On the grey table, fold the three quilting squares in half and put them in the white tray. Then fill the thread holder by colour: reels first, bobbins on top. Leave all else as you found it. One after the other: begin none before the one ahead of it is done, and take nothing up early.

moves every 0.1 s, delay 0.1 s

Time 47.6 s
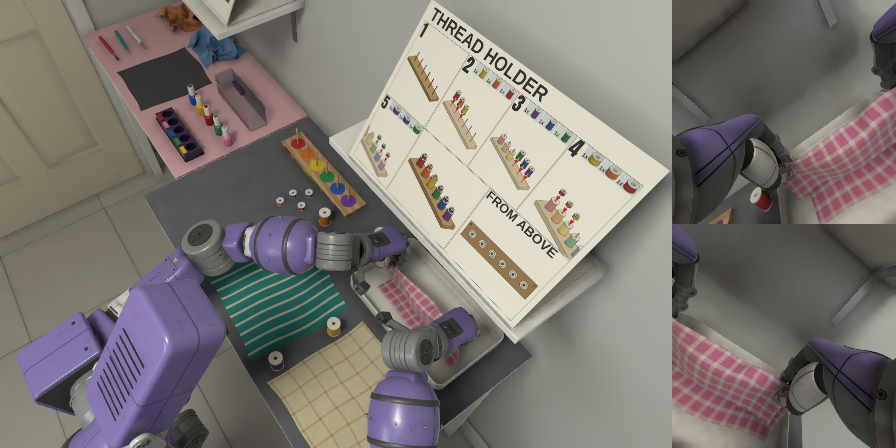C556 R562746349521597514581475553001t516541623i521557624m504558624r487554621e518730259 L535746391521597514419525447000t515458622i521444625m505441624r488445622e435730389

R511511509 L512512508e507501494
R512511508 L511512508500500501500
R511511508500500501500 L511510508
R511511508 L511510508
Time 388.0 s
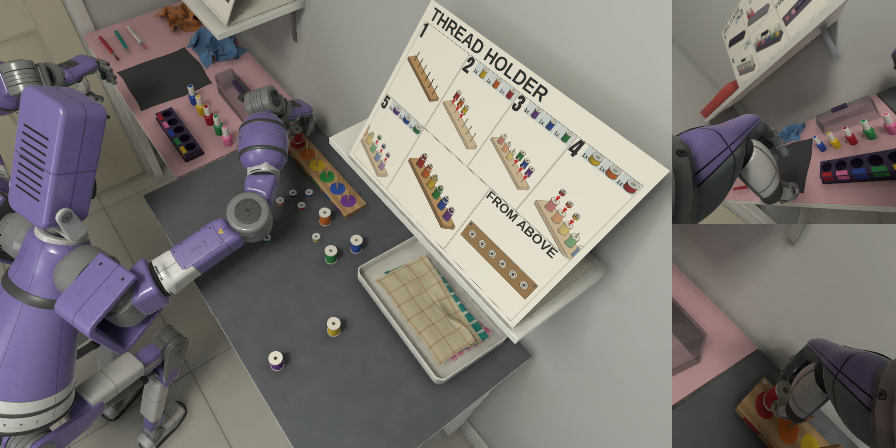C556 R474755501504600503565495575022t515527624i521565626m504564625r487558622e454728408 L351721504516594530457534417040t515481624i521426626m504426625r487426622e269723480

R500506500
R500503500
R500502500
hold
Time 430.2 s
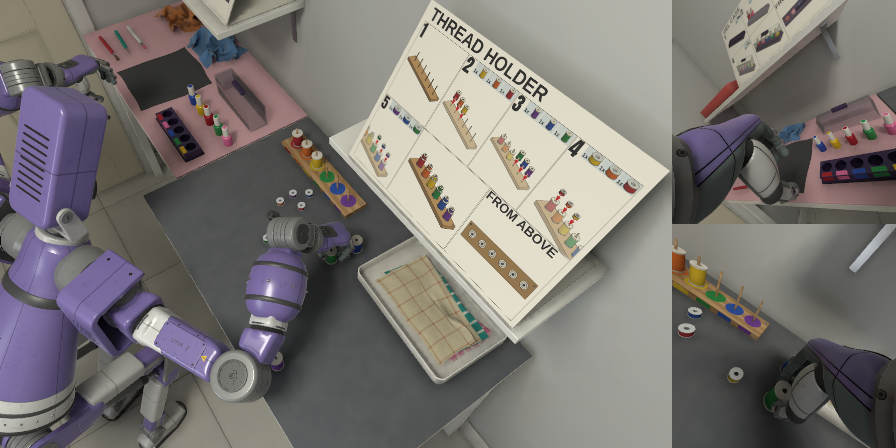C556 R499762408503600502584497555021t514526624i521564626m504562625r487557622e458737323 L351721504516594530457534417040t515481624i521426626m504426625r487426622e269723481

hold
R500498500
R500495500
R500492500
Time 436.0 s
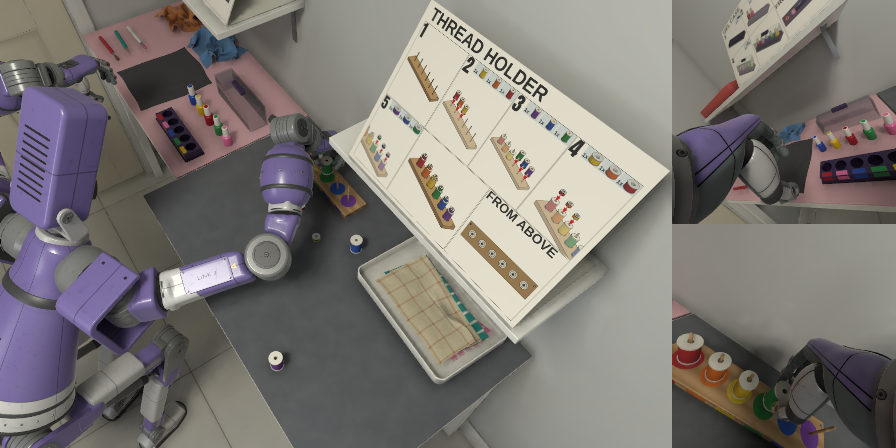C556 R495753470502600502582497558021t514526624i521563625m504561625r487557622e466733386 L351721504516594530457534417040t515481624i521426626m504426625r487426622e269723481

R500510500
R500509500
R500507500
R500505500
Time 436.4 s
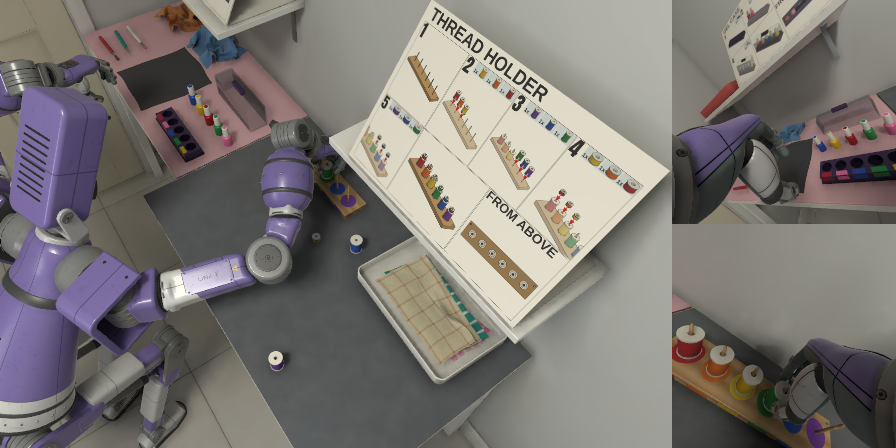C556 R495757470502600502582497558021t514526624i521563625m504561625r487557622e466735385 L351721504516594530457534417040t515481624i521426626m504426625r487426622e269723481

R500504500
hold
R501502500
hold
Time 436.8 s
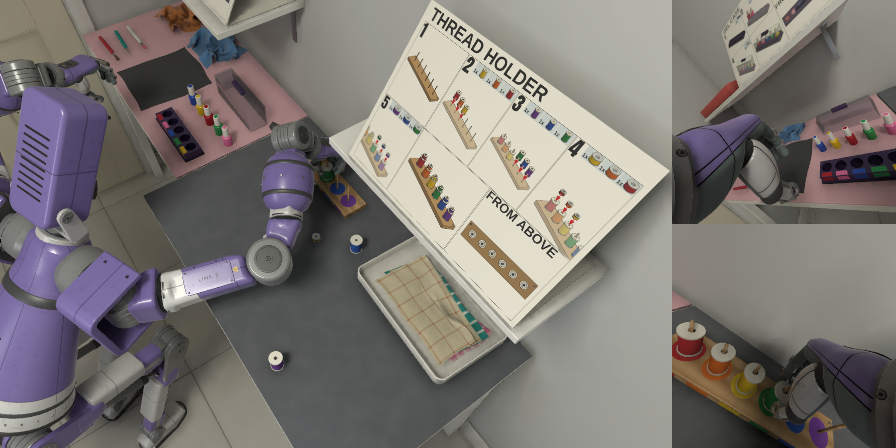C556 R495758470502600502582497558021t514526624i521563625m504561625r487557622e466735384 L351721504516594530457534417040t515481624i521426626m504426625r487426622e269723481

hold
hold
Rt501506499i500495499m500499500
Rt500501500i500500501m500500501
Rt500499500i500501500m500501500r500501500
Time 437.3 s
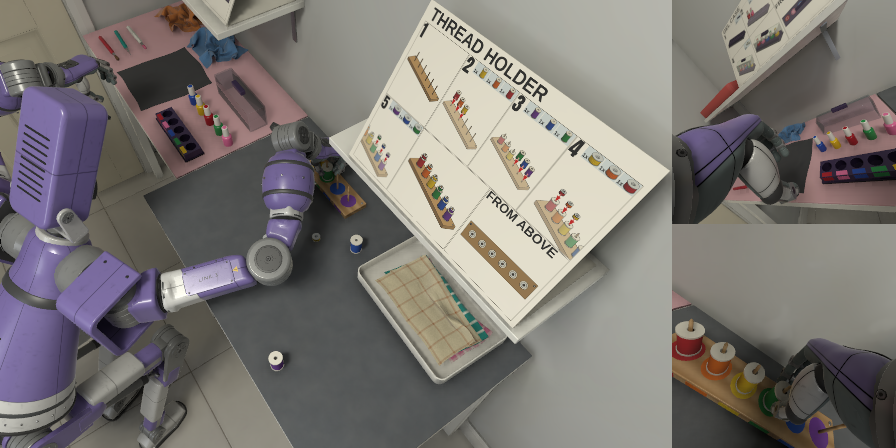C556 R496758470502600502582497558022t514525624i521564626m504561625r487557622e466735384 L351721504516594530457534417040t515481624i521426626m504426625r487426622e269723481

Rt500498500i500501500m500502500r500502500
Ri500502499m500503499r500503500
Rt500498500i500503500m500503500r500504500
Rt500493500i500509500m500510500r500512500
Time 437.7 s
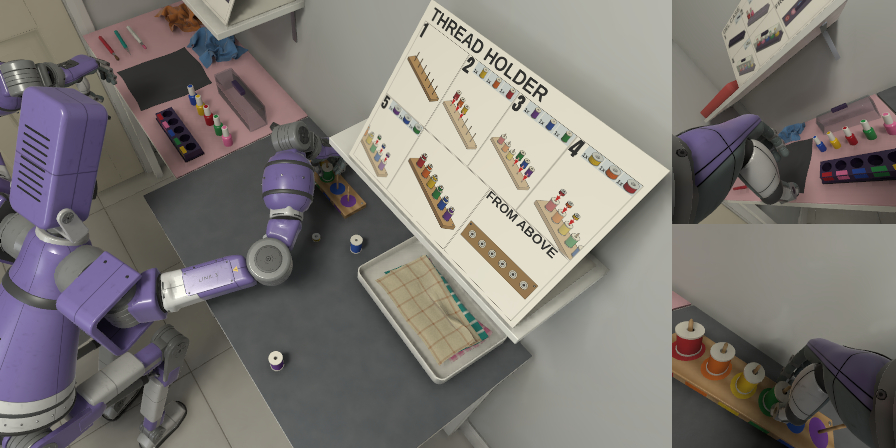C556 R496758470502600502582497558027t514523625i521566626m504564625r487560622e466735384 L351721504516594530457534417040t515481624i521426626m504426625r487426622e269723481

Rt501494500i500509500m500511500
Rt501497500r500510500
Rr500507500
hold
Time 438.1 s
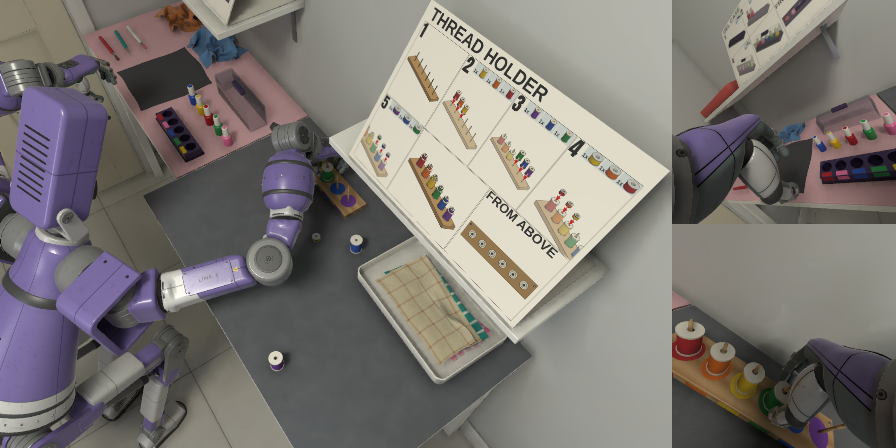C556 R496758470502600502582497558042t515518625i521575626m504575625r487572622e466735384 L351721504516594530457534417040t515481624i521426626m504426625r487426622e269723481

hold
R499499500t500499500i500501500m500501500r500502500
R499497500
R500494500
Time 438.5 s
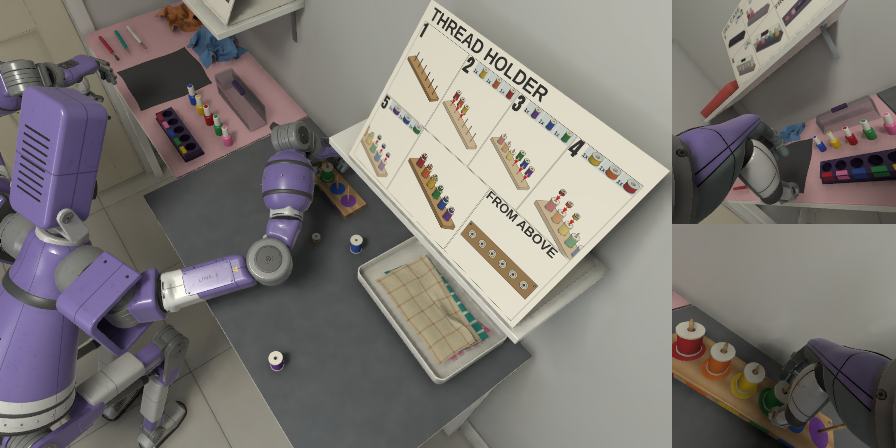C556 R495758470502600502582497558043t515518625i521576626m504576625r487576622e466735384 L351721504516594530457534417040t515481624i521426626m504426625r487426622e269723481

R500492500
R500490500
R500487500
R499486499
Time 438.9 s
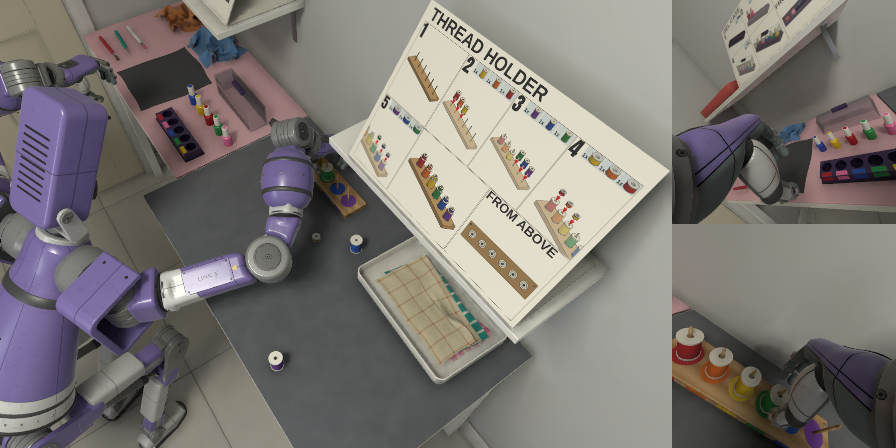C556 R496754470502600502582497558044t515517625i521576626m504576625r487577622e466734385 L351721504516594530457534417040t515481624i521426626m504426625r487426622e269723481

R499484499
R500484498
R500487499
R499491499
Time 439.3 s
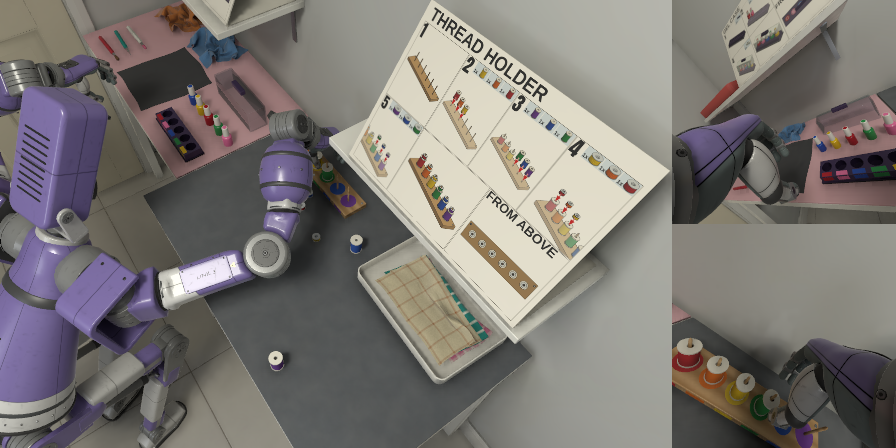C556 R495748470502600502582497558044t515517625i521576626m504576625r487577622e465731386 L351721504516594530457534417040t515481624i521426626m504426625r487426622e269723481

hold
hold
hold
R498500495
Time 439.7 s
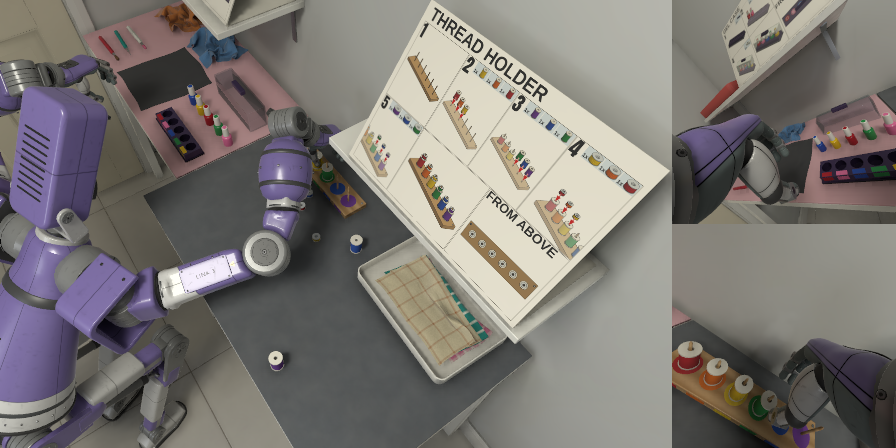C556 R495746470502600502582497558044t515517625i521576626m504576625r487577622e465730386 L351721504516594530457534417040t515481624i521426626m504426625r487426622e269723481

R496499489
R496498482
R496498478
R497498475
